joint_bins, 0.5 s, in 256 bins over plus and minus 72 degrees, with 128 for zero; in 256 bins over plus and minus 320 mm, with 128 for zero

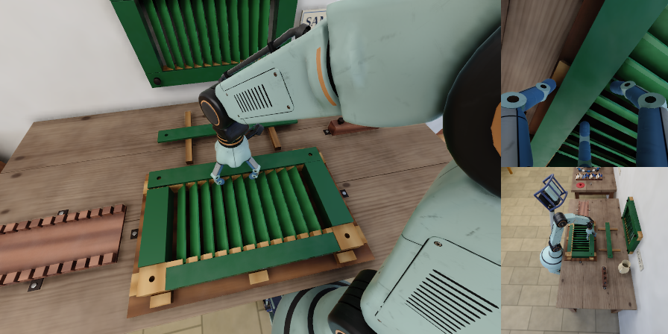R joints -29 4 115 -10 50 -146, 352 181 49, 6 -1 -100, -100 0 -6, 91, tips 0 -56 147, 44 26 147, -45 27 147. Torso joints 194. Base. Head -11 56. Camera 46 196 518, 55 -11 -83, -19 -98 0

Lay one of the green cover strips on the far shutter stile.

128 124 123 129 137 126 176 128 128 128 128 128 128 128 128 128 128 128 128 128 128 128
